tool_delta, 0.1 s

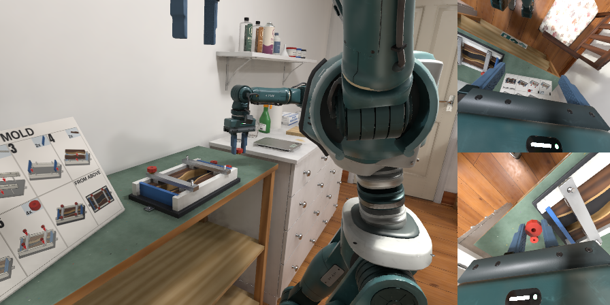R 50 304 1059, 0 100 0, -85 0 -52, 31. L -55 -46 516, 0 100 0, -30 0 -95, 110. Base. Camera 1262, 1 28 96, 100 -4 0

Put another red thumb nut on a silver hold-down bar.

R514527491500500453469 B500500500
